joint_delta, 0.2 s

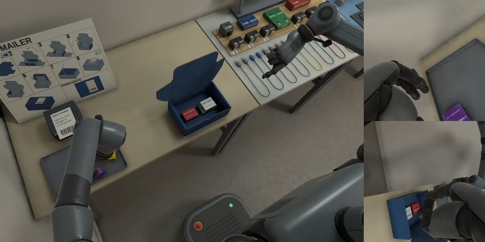R joints 50 91 -58 87 -36 73 47, 535 -302 1085, 44 24 -87, -49 87 0, 0, tips 35 77 94, 30 110 120, 6 40 65, -13 37 59. L joints 70 83 -84 93 -114 92 -54, 507 431 954, -1 0 -100, 13 -99 0, 62, tips 17 -7 124, 27 -86 125, 6 -86 125, -13 -40 67. Torso joints 701. Base. Camera 213 315 1791, 34 -26 -90, -49 -87 7

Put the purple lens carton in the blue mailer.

R500501500501500499501500t500500500i500500500m500500500r500500500 L500499500500499501500500t500500500i500500500m500501500r500500500 B500500500
